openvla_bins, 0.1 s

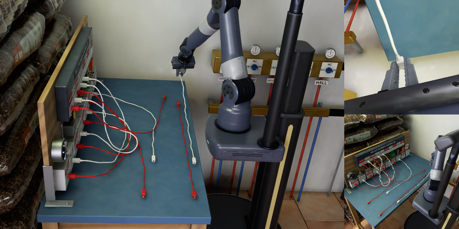R 40 -214 2131, -17 49 85, -97 6 -23, 13. Base. Camera 900, 6 -88 -47

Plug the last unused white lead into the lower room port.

115 124 124 129 116 122 0 128 128 128
